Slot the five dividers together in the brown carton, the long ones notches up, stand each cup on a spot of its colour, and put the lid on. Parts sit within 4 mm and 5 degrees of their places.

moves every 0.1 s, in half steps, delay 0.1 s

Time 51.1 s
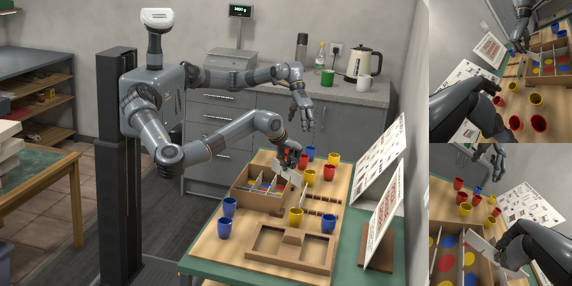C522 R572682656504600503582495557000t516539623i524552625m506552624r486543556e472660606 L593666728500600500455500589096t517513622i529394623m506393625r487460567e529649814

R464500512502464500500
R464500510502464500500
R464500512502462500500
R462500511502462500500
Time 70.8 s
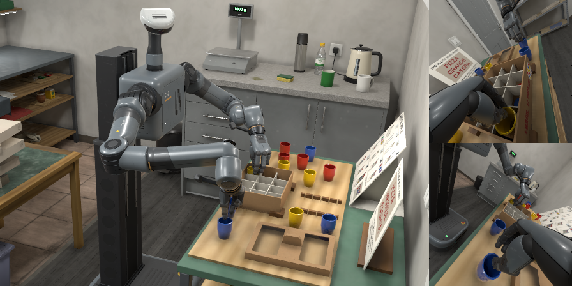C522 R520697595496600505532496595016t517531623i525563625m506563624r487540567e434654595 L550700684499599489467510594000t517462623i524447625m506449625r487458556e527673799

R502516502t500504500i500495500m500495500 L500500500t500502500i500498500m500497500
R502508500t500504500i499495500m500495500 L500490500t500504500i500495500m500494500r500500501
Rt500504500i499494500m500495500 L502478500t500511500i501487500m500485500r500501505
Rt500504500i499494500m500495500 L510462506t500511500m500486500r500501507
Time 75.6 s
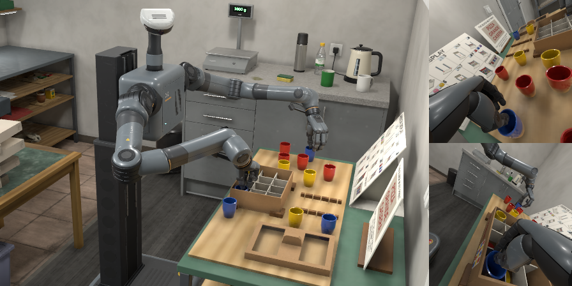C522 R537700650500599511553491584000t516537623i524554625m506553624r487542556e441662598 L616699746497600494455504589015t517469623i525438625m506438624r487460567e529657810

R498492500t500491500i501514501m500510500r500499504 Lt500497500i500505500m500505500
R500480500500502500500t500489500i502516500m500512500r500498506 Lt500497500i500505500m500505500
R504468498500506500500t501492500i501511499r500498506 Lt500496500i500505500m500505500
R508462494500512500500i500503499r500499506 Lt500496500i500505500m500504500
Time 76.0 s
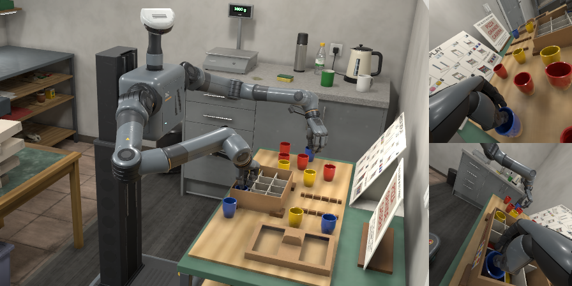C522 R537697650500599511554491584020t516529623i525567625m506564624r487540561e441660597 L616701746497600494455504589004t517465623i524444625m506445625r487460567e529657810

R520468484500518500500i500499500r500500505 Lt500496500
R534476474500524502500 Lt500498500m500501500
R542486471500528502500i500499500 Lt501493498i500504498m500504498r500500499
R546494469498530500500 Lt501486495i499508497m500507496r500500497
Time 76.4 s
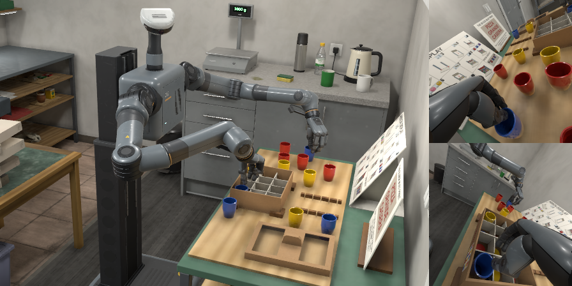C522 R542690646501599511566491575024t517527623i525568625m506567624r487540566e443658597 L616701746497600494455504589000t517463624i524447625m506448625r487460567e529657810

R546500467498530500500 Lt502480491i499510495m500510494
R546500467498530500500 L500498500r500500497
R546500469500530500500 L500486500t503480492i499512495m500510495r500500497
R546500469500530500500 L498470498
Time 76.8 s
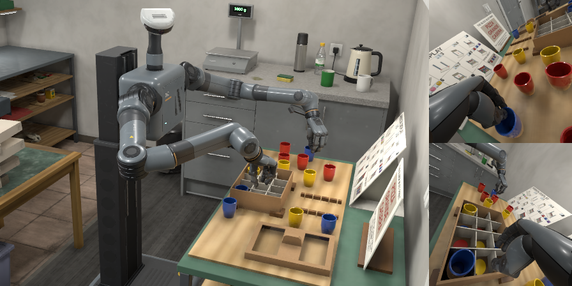C522 R552690639503600509581492558023t517527623i525567625m506567624r487540567e448659598 L616700746497600494455504589000t517461622i524448624m506450624r487460563e529657810

R546498467498530500500 L492448492t503480492i499513495r500500497
R544500467498528500500 L482432482t503478491r500500497
R544498467500528500500 L465428462t504475489i499515494m500511494
R544500467500530500500 L449438443t504474488i499515493r500499497
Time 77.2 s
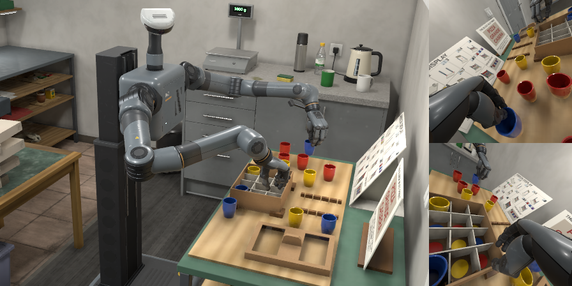C522 R562690631504600509592493540023t517527623i525567625m506567624r487540567e453660599 L613689744497600494455504589000t517461623i524448625m506450624r487460560e529653812

R546500467498530500500 L437456431
R546500469498530500500 L431472425
R546498469500530500500 L429484423r500499499
R546500469500530500500e534498510 L429492423e502502496
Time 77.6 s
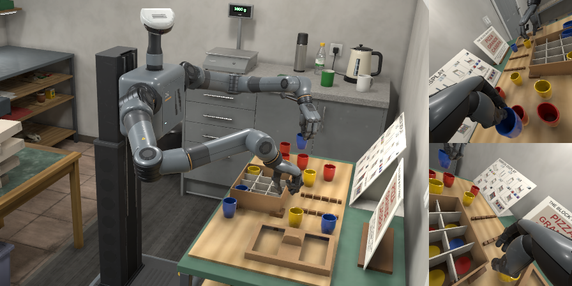C522 R572690624505600508598494518023t517527623i525567625m506567624r487540567e460661601 L600680729497600494455504589000t517461623i524448625m506450624r487459557e528652814

R548500467498530500500 L429498423
R546500467498528500500 L427498423
R546498467500528500500 L427500421
R546498467500530500500 L429500423
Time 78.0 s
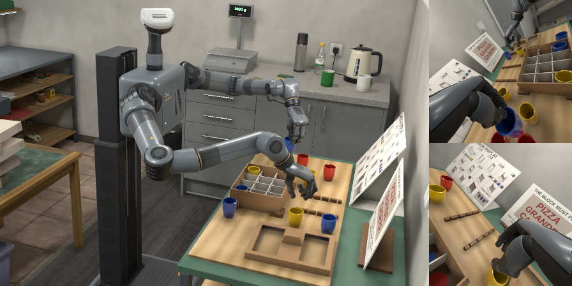C522 R583690617506600507600495496023t517527623i525567625m506567624r487540567e469660604 L584679712497600494455504589000t517461623i524448625m506450624r487458557e530654810

R546500469500530500500 L429500423
R546500469498530500500 L429498423498500500500
R546498467498530500500 L427500421
R548500467500528500500 L427500421
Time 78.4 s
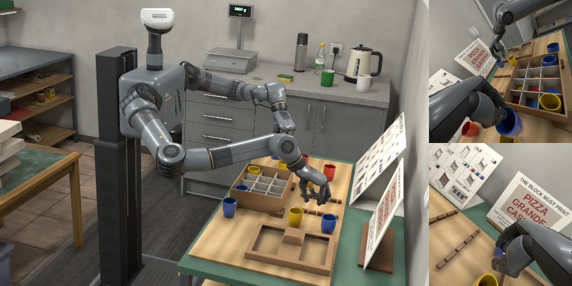C522 R593690609506600505596495474023t517527623i525567625m506567624r487540567e478659610 L568680695497600493455505589000t517461623i524448625m506450624r487458557e534658802

R548502467500528500500 L427498423
R546502467500530500500 L429500423
R540504471500528500500 L433508427
R534508476500522500500 L441516435
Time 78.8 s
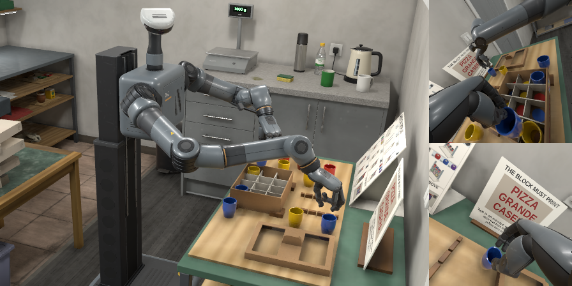C522 R603691602507600505588497453023t517527623i525567625m506567624r487540567e489656617 L553680678497600493455505589000t517461623i524448625m506450624r487458557e537662788

R524512484498516500500 L459524457
R512510490498512500500 L478526480
R504506498 L492518494
hold
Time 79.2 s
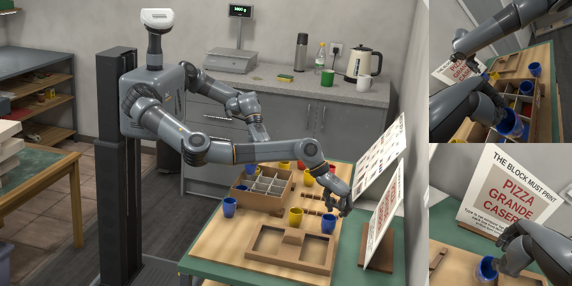C522 R607693599507600504583497444023t517527623i525567625m506567624r487540567e493655621 L546684670497600493455505589000t517461623i524448625m506450624r487458557e537665783

hold
hold
R500500498 L500506500498506498500
L500514502496512498500
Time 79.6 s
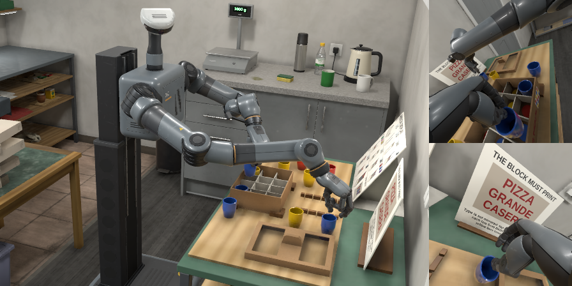C522 R607693599507600504583497444023t517527623i525567625m506567624r487540567e494655622 L545685670497600493455505589000t517461623i524448625m506450624r487458557e537665783

L498524502494518498500
L498534502492520498500
L500540500494514498500
L500542500
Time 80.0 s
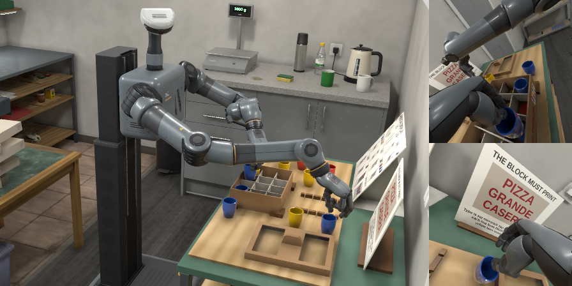C522 R607693599507600504583497444023t517527623i525567625m506567624r487540567e494655622 L545690670498599489466509594000t517461623i524448625m506450624r487458557e535667786

L498536500
L498528500
L500518500e500500502
L500510500
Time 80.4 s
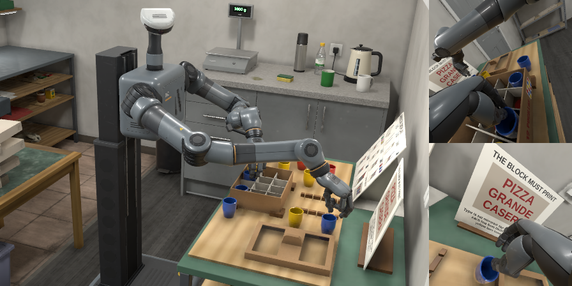C522 R607693599507600504583497444023t517527623i525567625m506567624r487540567e494655622 L545699670498599488468510594000t517461623i524448625m506450624r487458557e533670788

L500506500
hold
hold
R498510500t500501500i500498500m500498500 Lt503480492i499512495m500508496
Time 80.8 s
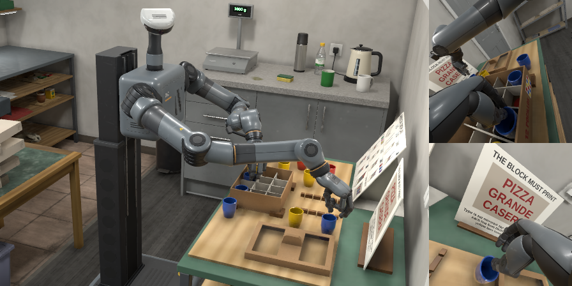C522 R607693599507600504583497444023t517527623i525567625m506567624r487540567e494655622 L545700670498599488468511594000t517461623i524448625m506450624r487458557e533670788

R498520502t500504500i500496500m500496500 L500502500t501493498i500504499m500503499
R498530502i500496500m500496500 Lt500501500i500499500m500499500
R500530500i500495500m500495500 Lt500501500i500499500m500499500
R500524500t500503500i500495500m500495500 Lt500501500i500498500m500498500
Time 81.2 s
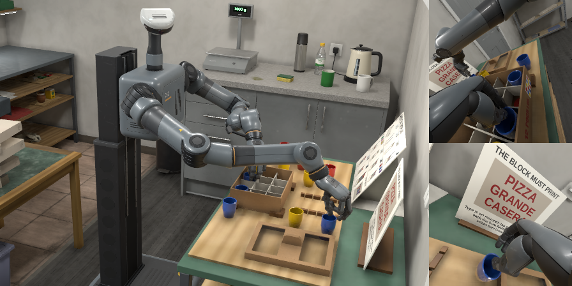C522 R607698599507600504583497444017t517530623i525563625m506563624r487540567e493657622 L545700670498599488468511594000t517463623i524447625m506450624r487458557e533670788

R500516502i500495500m500495500 L500500500t500502500i500498500m500497500
Rt500503500i500495500m500495500 L500492502t500505500i501490501m500491500r500501502
Rt500503500i500495500m500495500 L502480502t500513500i501485499m500483500r500501505
R500500500t500503500i500495500m500495500 L506464506500504500500t500511500i501488499r500502506
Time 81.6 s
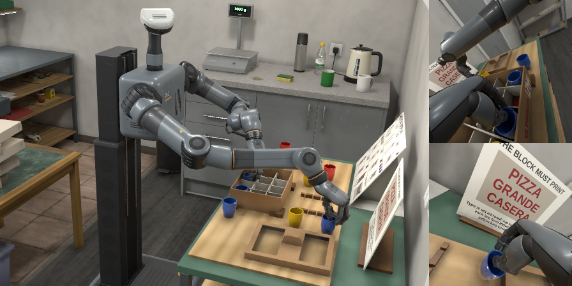C522 R607701599507600504583497444008t517533623i524558625m506557624r487540567e493658623 L545699670498599488468510594007t517466623i525442625m506444624r487458558e534669788

Rt500503501i500495500m500495500 L516456514502508500500t500506500m500492500r500501506
Rt500503501i500496500 L534464532502514500500i500498500r500501505
Rt500504500 L551478549502518500500t500499500r500500504
Rt500506500 L561492559502520500500
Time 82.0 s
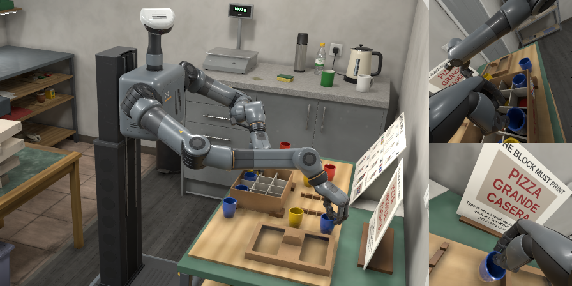C522 R607701599507600504583497444000t517536624i524553625m506552625r487540567e493658623 L550691675497599490476509597025t517474623i525432624m506433624r487460565e536663793

Rt500507498i500496499m500497499 L563498561502520502500i500501500
Rt502517494i499491496m500492496r500500498 L563500561502520502500
R500498500t503525488i499485493m500487492r500500497 L563498561502520500500
R500486500t504527487i499484493m500487492 L563498561502520500500
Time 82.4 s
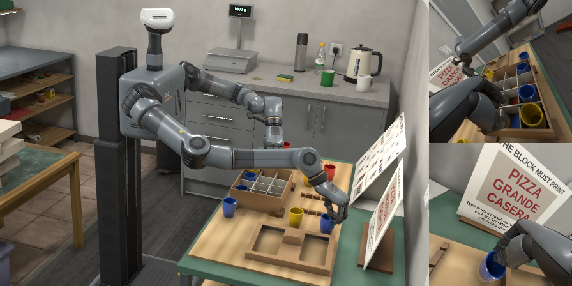C522 R607701599507600504583497444000t517539624i524552625m506551624r487540566e493658623 L564690688495600492490508599024t517474623i525433624m506433624r487460566e535657800

R500470502t504527487i499483493m500487492r500500497 L563500559502520500500
R496448510500498500500m500487493r500500497e494480484 L561500561502520500500
R488432522500496500500 L561500561504520500500
R475428544500494500500r500500497 L561498561504520500500
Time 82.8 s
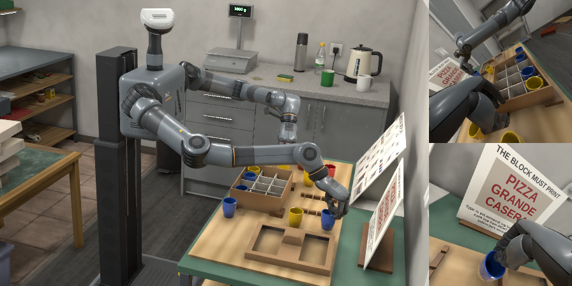C522 R606693601507600504583497445000t517539623i524551625m506550624r487540562e492655620 L578690701494600494505507600024t517474623i525433624m506433624r487460566e535654801

R465438566500492500500 L561500559502522500500
R457456581500492500500 L561500561502522498500
R455472591500492500500m500488493r500501498 L561502559502520498500
R453486595500492502500 L555506555504518498500
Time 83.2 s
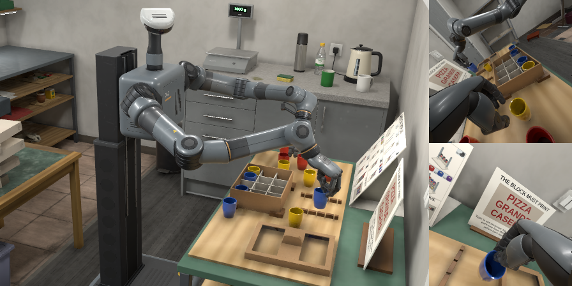C522 R599681615507600504586495449000t517539623i524551625m506550624r487540559e486658615 L591690714494600496521505598024t517474623i525433624m506433624r487460566e538652798

R451494595502492502500e482516492 L547508545504516500500
R451498593502492502500r500501498 L532512530502510500500
R451500593500492502500 L516514516502506498500
R451500595500492502500 L506510508
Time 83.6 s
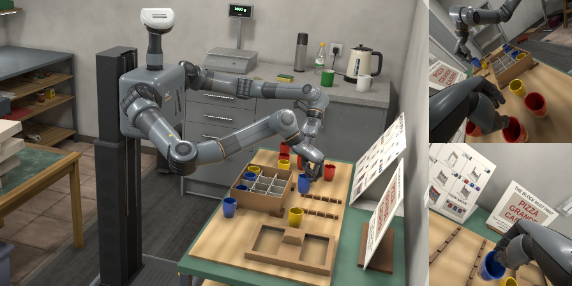C522 R589679636507600504589496454000t517539623i524551625m506550624r487542557e482662614 L600693723493600498531504595024t517474623i525433624m506433624r487460566e540651793

R451500597502492500500
R453500595502492500500 L500500500500500500500
R453500595500492502500
R453500593500492502500e512510516
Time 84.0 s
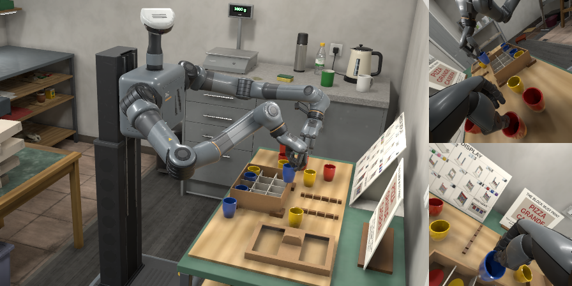C522 R579680656507600504591495459000t517539623i524551625m506550624r487542556e482666617 L600694723494600499531503595024t517474623i525433624m506433624r487460566e540651793

R453500593500492500500
R455506587500492500500
R459514579500492500500
R473524552500494502500
